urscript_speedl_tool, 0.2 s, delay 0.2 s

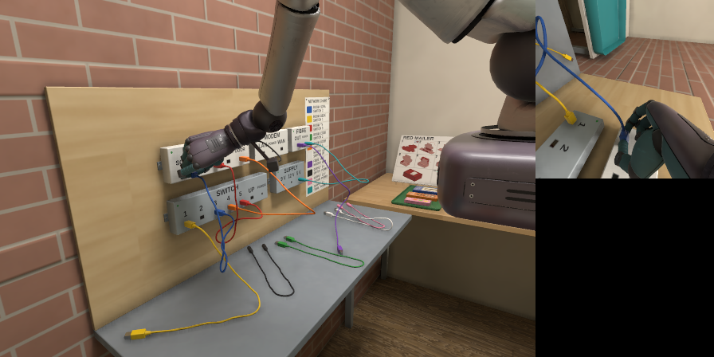R -192 160 720, -63 56 54, -64 2 -77, 3, tips 18 34 107, 18 59 109, 7 45 62, -10 43 56, -22 41 51. Base. Camera 1278, -1 24 97, 100 4 0

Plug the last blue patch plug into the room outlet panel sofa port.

speedl(in_tool([0.007, 0.014, 0.009, 0.04, 0.07, -0.17]), a=5)
rq_move(255)
set_thumb([0.000, 0.000, 0.000])
set_index([0.000, 0.000, 0.000])
set_middle([0.000, 0.000, 0.000])
set_ring([0.000, 0.000, 0.000])
set_little([0.000, 0.000, 0.000])
set_base([0.000, 0.000, 0.00])
